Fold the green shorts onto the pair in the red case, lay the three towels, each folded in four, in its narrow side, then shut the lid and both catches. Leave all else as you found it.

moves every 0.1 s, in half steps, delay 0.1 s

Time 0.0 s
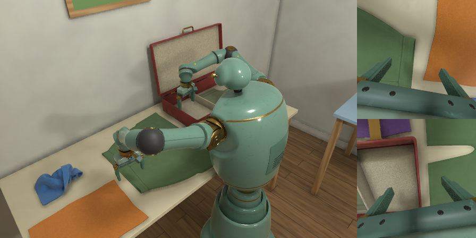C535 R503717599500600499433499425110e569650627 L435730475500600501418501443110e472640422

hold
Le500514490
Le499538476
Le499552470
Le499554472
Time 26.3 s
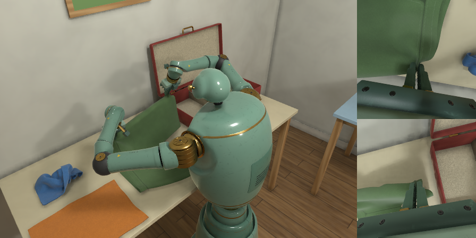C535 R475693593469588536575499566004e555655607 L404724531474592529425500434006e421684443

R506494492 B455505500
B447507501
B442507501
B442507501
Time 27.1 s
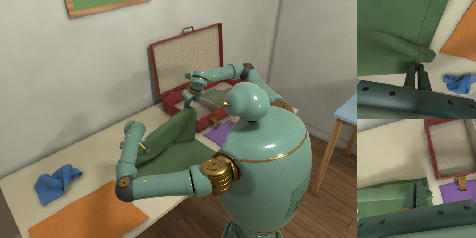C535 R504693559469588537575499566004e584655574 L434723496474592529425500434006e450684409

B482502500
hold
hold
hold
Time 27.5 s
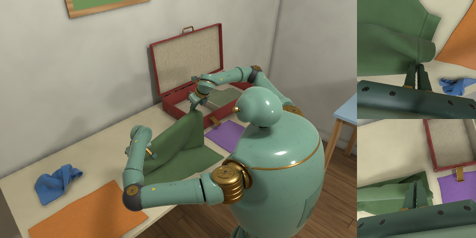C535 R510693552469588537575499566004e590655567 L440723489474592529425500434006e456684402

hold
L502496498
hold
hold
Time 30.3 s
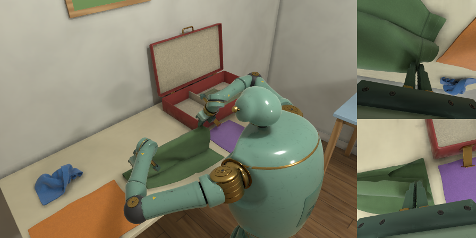C535 R520714542468587537575500566004e592666570 L440732488465585540425500434006e458691394

R523542477502500500500e494500498 L502518494506500506500
R521540477e492496498 L502518492506500506500
R523540477502500500500e490496498 L502516492506498506500
R521538479e486494495 L502516494506498504500
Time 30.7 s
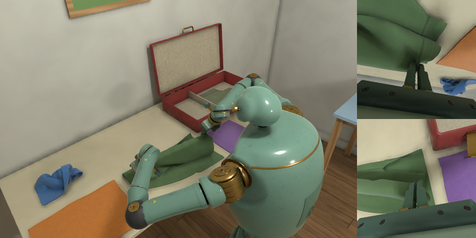C535 R525724537467586538575500566004e591667570 L441736487462581544424500435006e459694391

R519536481e484492495 L502514494506500504500
R517532483502500500500e484490495 L502512492504500504500
R517528483e482492493 L500510492504498504500
R517524485500502500500e484498493 L500510494504498504500
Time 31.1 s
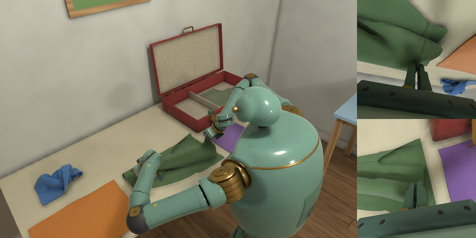C535 R529732533466586539575500566004e588666569 L442740486459578547424500434006e460696388

R513520489500502500500 L500508496
R508512494 L498504496
hold
L498500498
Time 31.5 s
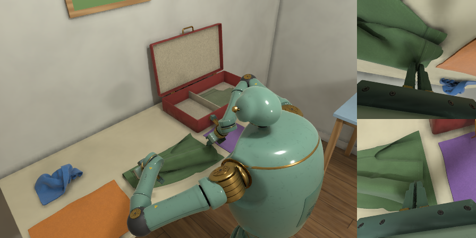C535 R531736530465585539575501566004e585667568 L442741485458577548425500434006e461697386

hold
hold
hold
hold
R498490506 L494492504
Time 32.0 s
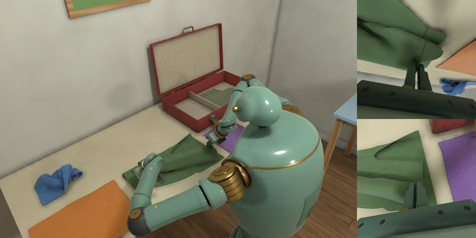C535 R531736530465585539575501566004e585667568 L443742485458577548425500434006e461697386

R493480512 L492486508
R489474515 L492484510500498502500
R487472517 L489482511
R485468519 L487478513
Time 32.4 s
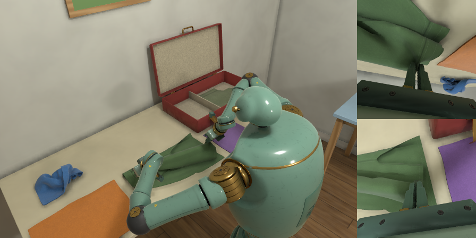C535 R529732532465585539575501566004e587665569 L442739487458577548425500434006e460696388

R485466521 L489478515
R483464523 L489478517
R481462525 L487476517
R477460527 L485476519
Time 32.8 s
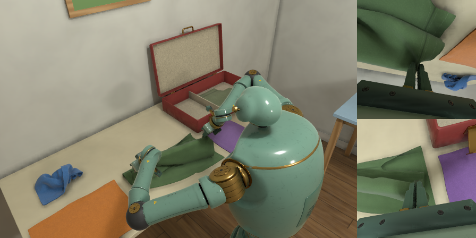C535 R525725537466585539575500566004e590661569 L439734491457577548425500434006e459695391

R477460527502500498500 L485478521
R477460529 L483478521
R475460529 L483478521
R474460531 L483478523
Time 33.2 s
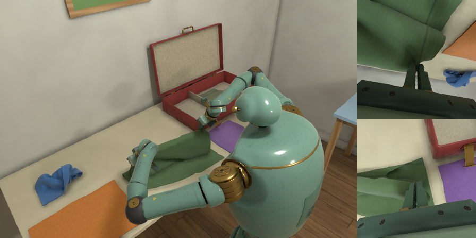C535 R520717543466585540575499566004e592657569 L436730495457577548425500434006e458694396

R472458533 L481480523
R470460535 L479480525
R470458535 L477480525
R470458535 L477482525
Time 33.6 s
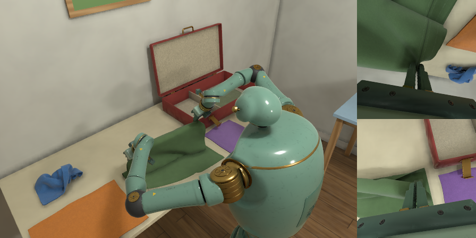C535 R513708551466586539575499566004e593654568 L431726501457577548425500434006e457693402

R470460535 L477482525
R470462535 L477484525
R470466537 L479486525
R472472535 L479488523
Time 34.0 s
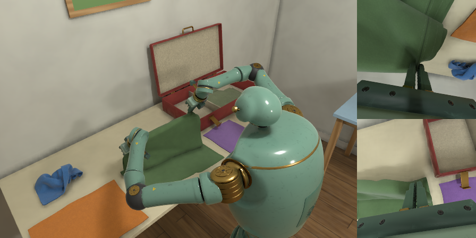C535 R506699558466586539575499566004e591651567 L426722507457577548425500434006e457691408

R472478535 L479492523
R472484535 L481494523
R472490535504500502500 L481494521
R472492533 L481494519
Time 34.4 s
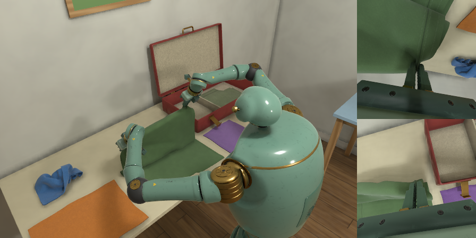C535 R499695567466585540575499566004e587651565 L421720513458577548425500434006e458690416

R474492531504500504500 L483496517
R477492529504500504500 L485496517
R479494529504500502500 L487496517
R481498525504500502500 L487498513
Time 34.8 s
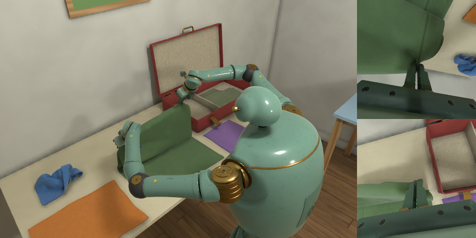C535 R493694573464584541575499566004e585651565 L417720516457576548425500434006e458690420

R483498519 L489498511
R489498511 L494498506
R498498504 L498498502
hold
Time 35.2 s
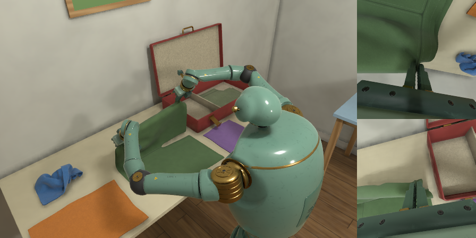C535 R490694577463583542575499566004e582652564 L415720518457576548425500434006e459690423

hold
hold
hold
hold
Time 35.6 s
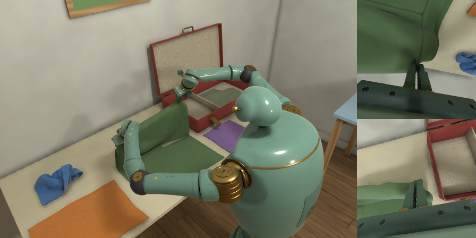C535 R490694576463583542575499566004e582652564 L415720518457576548425500434006e459690423

hold
hold
hold
hold
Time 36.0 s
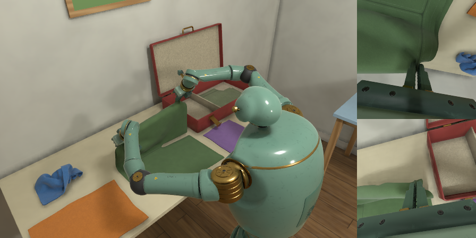C535 R490694576463583542575499566004e582652564 L415720518457576548425500434006e459690423

hold
hold
hold
hold
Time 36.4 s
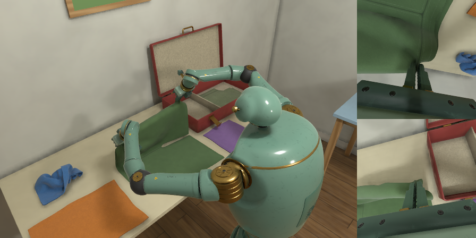C535 R490694576463583542575499566004e582652564 L415720518457576548425500434006e459690423

hold
hold
hold
hold
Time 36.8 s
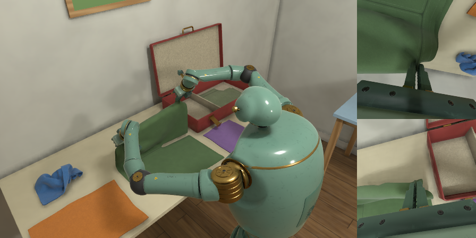C535 R490694576463583542575499566004e582652564 L415720518457576548425500434006e459690423

hold
hold
hold
hold
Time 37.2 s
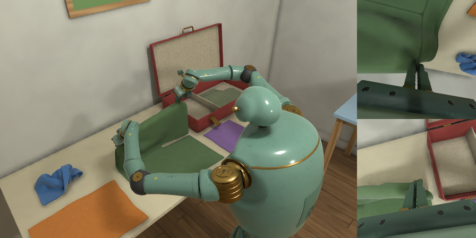C535 R490694576463583542575499566004e582652564 L415720518457576548425500434006e459690423

hold
hold
hold
hold
hold
